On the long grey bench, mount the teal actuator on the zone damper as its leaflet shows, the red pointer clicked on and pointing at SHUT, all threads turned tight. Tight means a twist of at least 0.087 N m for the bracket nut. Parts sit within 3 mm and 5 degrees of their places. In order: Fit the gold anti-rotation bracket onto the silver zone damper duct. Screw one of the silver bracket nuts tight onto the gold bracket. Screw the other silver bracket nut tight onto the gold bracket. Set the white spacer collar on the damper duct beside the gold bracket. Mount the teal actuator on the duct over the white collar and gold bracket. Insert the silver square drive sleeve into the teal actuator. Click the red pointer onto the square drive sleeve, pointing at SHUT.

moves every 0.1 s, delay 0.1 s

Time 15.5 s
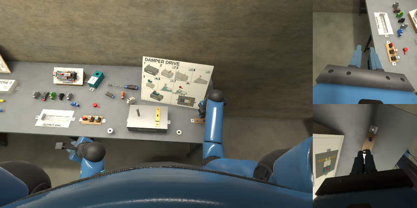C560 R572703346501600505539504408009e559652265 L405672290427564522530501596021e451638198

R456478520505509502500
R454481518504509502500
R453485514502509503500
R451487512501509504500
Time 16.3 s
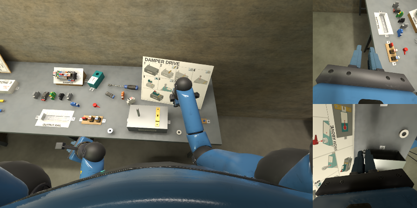C560 R530690358497599512511512401009e551650274 L405672290427564522530501596021e451638197

R450504496494509501500
R453506494493509499500
R464505494494507498500
R476504496496505499500
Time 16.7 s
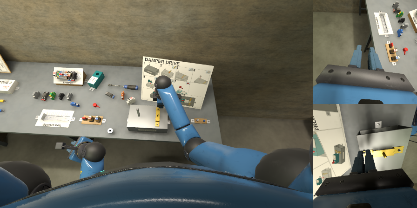C560 R508692355499600502497502400009e543647282 L405672290427564522530501596021e451638197

R489502498
R497500499
R501500499500500500500
hold
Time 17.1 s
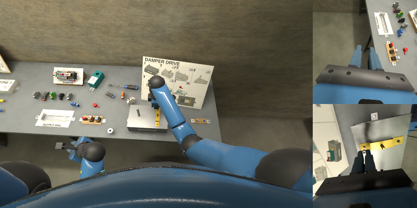C560 R504693355500600500494500400009e540645284 L405672290427564522530501596021e451638197

hold
hold
R500506501
R500512501
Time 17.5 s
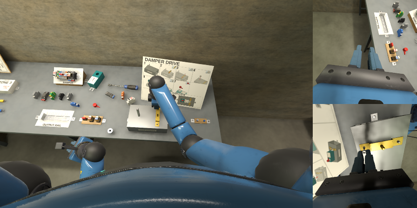C560 R504694355500600500494500400009e540645284 L405672290427564522530501596021e451638197

R500511500
R500507500
R500505499
R500504500
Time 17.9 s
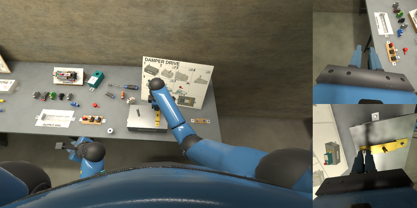C560 R504698355500600500494500400009e540645284 L405672290427564522530501596021e451638197

R500502500
hold
hold
R501501502500525500500
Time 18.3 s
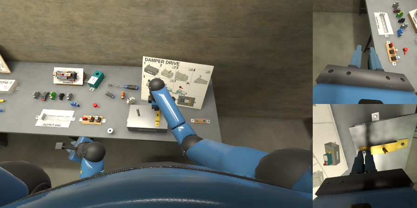C560 R504698355500600500494500400009e540645284 L405672291427564522530500596021e451638198

R501502504500550500500
R502502504500558500500
R503502504500559500500
R504502503500560500500
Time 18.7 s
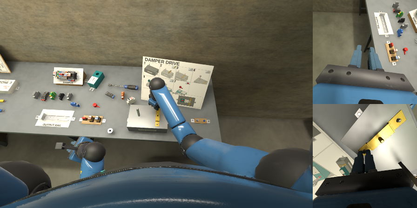C560 R504698356500600500431500427009e540645285 L405672291427564522530500596021e451638198

R505502503500560500500
R505502501500559500500
R505502500500559500500
R505501499500560500500
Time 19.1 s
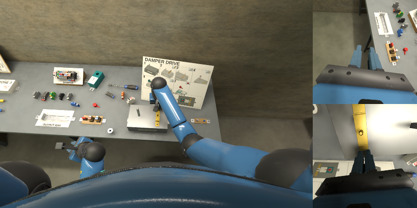C560 R506698357500600500400500509009e541645285 L405672291427564522530500596021e451638198

R505501498500560499500
R504501498500559499500
R503501497500559500500
R502501496500560500500
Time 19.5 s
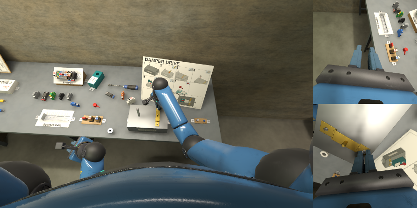C560 R508699356500600500445500583009e542645284 L405672290427564522530500596021e451638198

R502501496500556500510
R501501498499535500505
hold
hold
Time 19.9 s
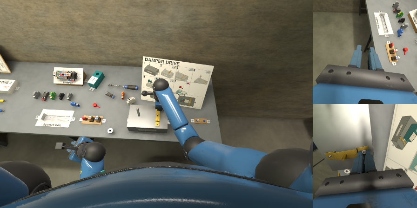C560 R508699355499600500506500600014e542646283 L405672290427564522530500596021e451638198

R500500501500496500500
R500500502501475500500
R500500503501453500500
R498500503500444500500
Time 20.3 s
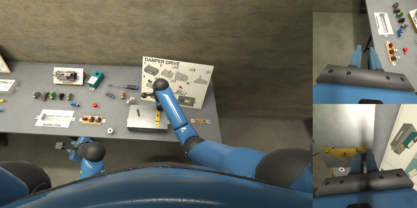C560 R508699355500600500480500598014e542646283 L405672290427564522530501596021e451638197

R497500504500442500500
R497501504500441500500
R496501503500441500500
R496500501500441500500
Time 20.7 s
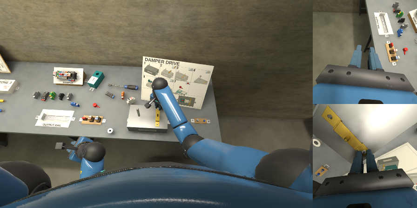C560 R507699357500600500411500546014e541645284 L405672290427564522530501596021e451638197

R496500500500441500500
R495500499500441500500
R495500498500442501500
R496499497500442501500
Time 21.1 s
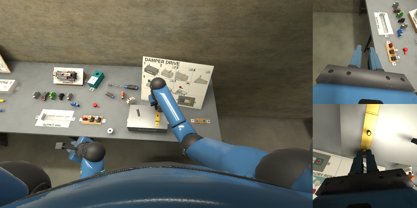C560 R505700357500600500409500459014e540645285 L405672290427564522530501596021e451638198

R497499497500441500500
R498500496500441500500
R499500496500445500500
R500500497500466500500
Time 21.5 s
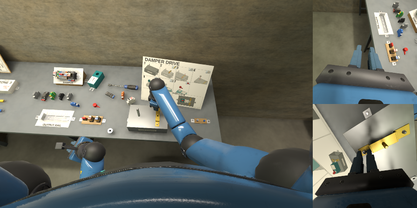C560 R504699355500600500474500403014e540645284 L405672290427564522530501596021e451638197

R500500499500488500486
hold
hold
hold
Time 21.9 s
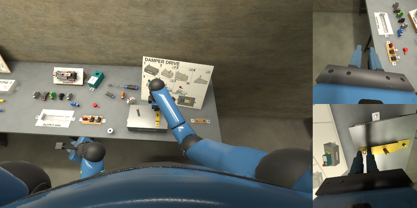C560 R504699355500600500494500400014e540645284 L405672290427564522530500596021e451638198

hold
hold
hold
hold
R501500502500525500500
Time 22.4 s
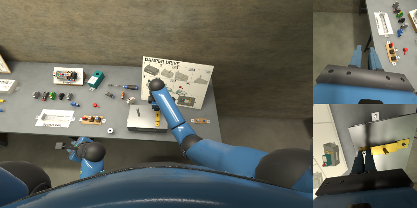C560 R504699355500600499494499400009e540645284 L405672290427564522530500596021e451638198

R502500504500550500500
R503500504500558500500
R503500504500559499500
R504500503500559499500
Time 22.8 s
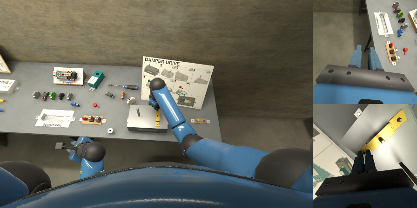C560 R505700356500600500430499428009e540645285 L405672290427564522530500596021e451638197

R505500502500558500500
R505500501500558500500
R505500500500559499500
R505500499500559499500
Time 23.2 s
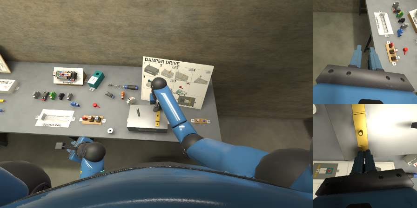C560 R506700357500600500400500509009e541645285 L405672290427564522530500596021e451638197

R505499498500559499500
R504499497500559499500
R503499497500559499500
R502499496500558500500
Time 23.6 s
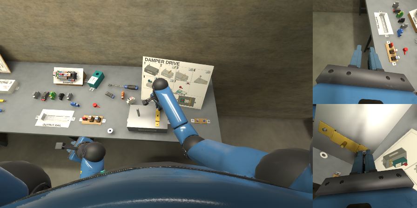C560 R508700356500600500446500584009e542645284 L405672290427564522530501596021e451638197

R501499496500554500510
R501499498500534500505
R501499499500512500500
hold
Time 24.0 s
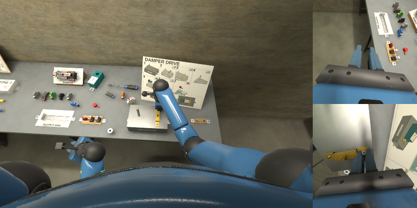C560 R508699355500600500506500600018e542646282 L405672290427564522530500596021e451638197

hold
hold
R499500500500495500500
R499500502500475500500
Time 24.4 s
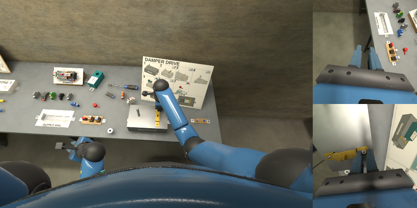C560 R509699355500600500505500600014e542646282 L405672290427564522530501596021e451638197

R499500504500453500500
R499500504500443500500
R498500504500442500500
R497499504500441500500
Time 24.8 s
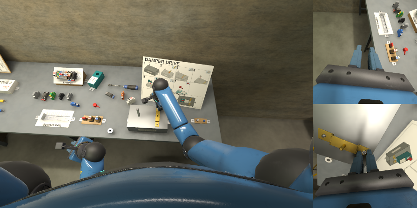C560 R508700356500600500440500580014e542646283 L405672290427564522530501596021e451638197

R496499502500441500500
R496500501500441500500
R495500500500441501500
R495500499500441501500
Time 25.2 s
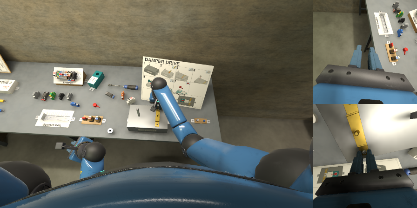C560 R506700357500600500400500503014e541645285 L405672290427564522530500596021e451638197

R496500498500442500500
R496499498500442500500
R497499497500441500500
R498500496500441500500
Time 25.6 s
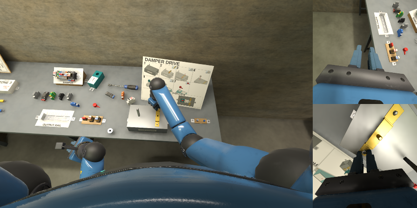C560 R504699356500600500435500424014e540645285 L405672290427564522530501596021e451638197

R499500496500445501500
R499499497500466501500
R500500499500489500486
hold
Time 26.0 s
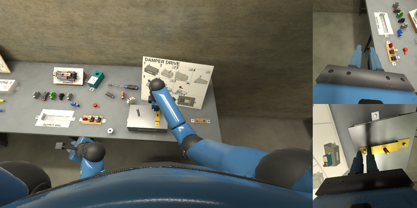C560 R504699355500600500494500400014e540645284 L405672290427564522530500596021e451638198

hold
hold
hold
hold
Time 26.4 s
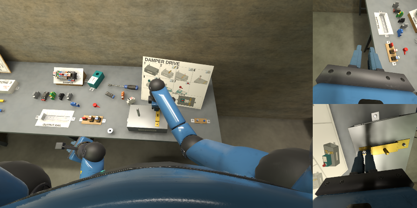C560 R504700355500600500494500400009e540645284 L405672290427564522530500596021e451638198

hold
hold
R501500502500524500500
R502500504500549500500
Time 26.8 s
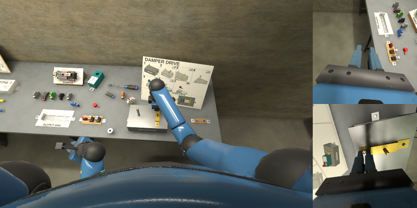C560 R504700355500600499489499401009e540645284 L405672290427564522530500596021e451638198

R503500504500558499500
R503500504500559499500
R504500503500559499500
R505499502500559500500
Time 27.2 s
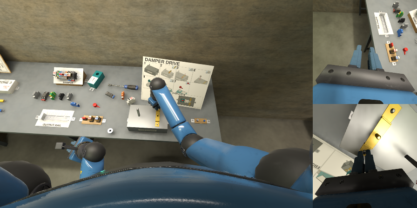C560 R505700357500600499416500446009e540645285 L405672290427564522530500596021e451638198

R505499501500559500500
R505499500500558499500
R505499499500558499500
R505499498500559499500
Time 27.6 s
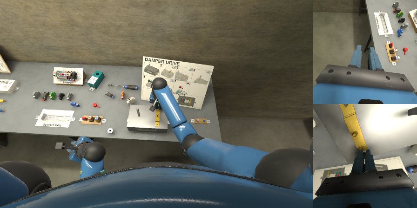C560 R507700357500600500405500531009e541645285 L405672290427564522530501596021e451638197

R504499497500559499500
R503499497500559500500
R502499496500559500500
R502499496500554499510
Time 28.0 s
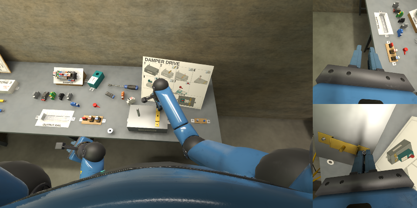C560 R508700355500600500466500594009e542646283 L405672290427564522530500596021e451638197

R501499498500534500505
R501499499500512500500
hold
R500500500500495500500
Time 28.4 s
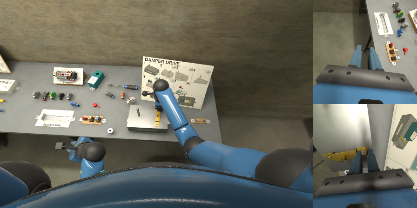C560 R509699355500600500507500600019e542646282 L405672290427564522530500596021e451638197

R500500501500474500500
R499500503500453500500
R498500504500443500500
R498500504500441500500
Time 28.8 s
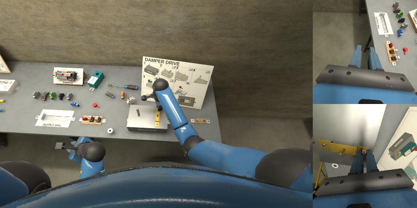C560 R508700356500600500459500591014e542646283 L405672290427564522530500596021e451638198

R497499503500441500500
R496500502500442500500
R496500501500442500500
R496500500500441500500
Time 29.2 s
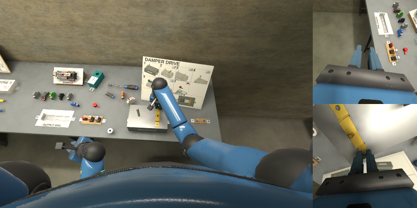C560 R507700357500600500403500525014e541645284 L405672290427564522530501596021e451638197

R495499499500441500500
R495499499500441500500
R496500498500441501500
R497500497500441501500
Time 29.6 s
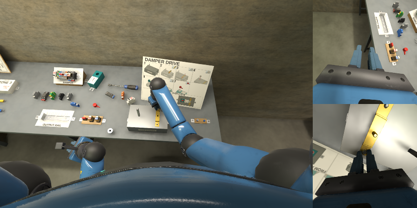C560 R505699357500600500420500440014e540645285 L405672290427564522530500596021e451638197

R498500496500442500500
R499500496500446500500
R499499497500466500500
R500499498500488500486
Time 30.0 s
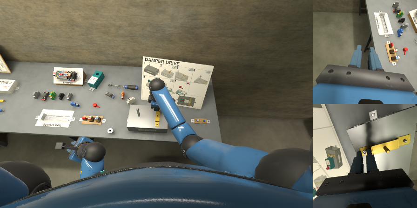C560 R504699355500600500490500401014e540645284 L405672290427564522530501596021e451638197

hold
hold
hold
hold
hold
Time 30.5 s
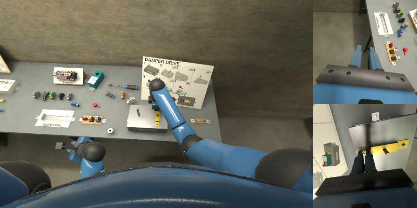C560 R504699355500600500494500400009e540645284 L405672290427564522530500596021e451638197

R500500502500525500500
R501500504500550500500
R502500504500558500500
R503500504500559499500
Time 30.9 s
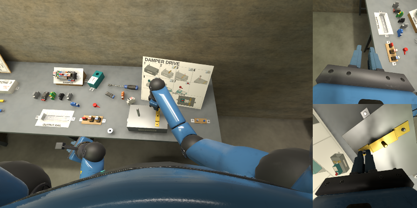C560 R504699356500600500448500414009e540645284 L405672290427564522530500596021e451638198

R504500503500558499500
R504500503500558500500
R505500502500559500500
R505500501500559499500
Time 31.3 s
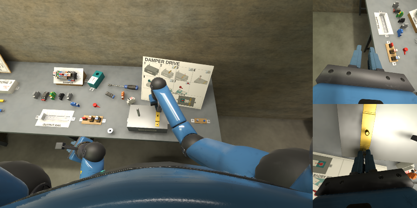C560 R506699357500600499401500487009e541645285 L405672290427564522530500596021e451638198

R505500500500559499500
R504500499500559499500
R504500498500559499500
R503500497500558500500
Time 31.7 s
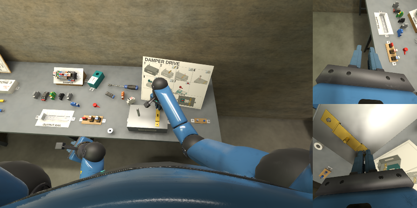C560 R508699356500600499428500570009e541645285 L405672290427564522530500596021e451638198

R503500496500558499500
R502500496500555499510
R501500498500534499505
R501500499500512500500
